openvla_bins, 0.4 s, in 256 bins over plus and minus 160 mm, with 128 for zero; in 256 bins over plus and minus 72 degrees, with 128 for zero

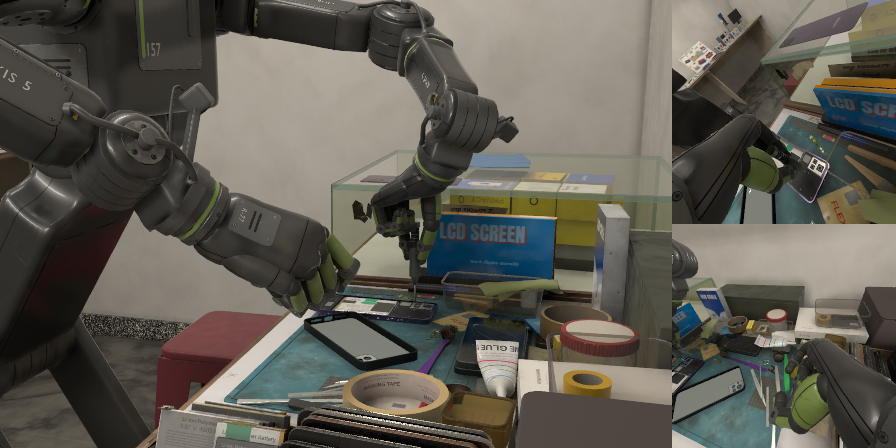R -28 63 728, 20 62 76, 95 5 -30, 16, tips 17 25 107, 17 69 108, 6 44 74, -10 40 66, -21 39 59. L 106 39 1036, 4 95 30, 63 21 -75, 2, tips 17 -34 124, 16 -56 126, 6 -45 62, -10 -44 55, -20 -38 54. Base. Camera 349, -1 -98 -21

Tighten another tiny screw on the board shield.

128 128 128 128 128 128 43 128 128 128 128 128 128 128 128 128 128 128 128 128 128 128 129 129 127 127 51 112 0 128 128 128 128 128 128 128 128 128 128 128 128 128 128 128 128 128 128
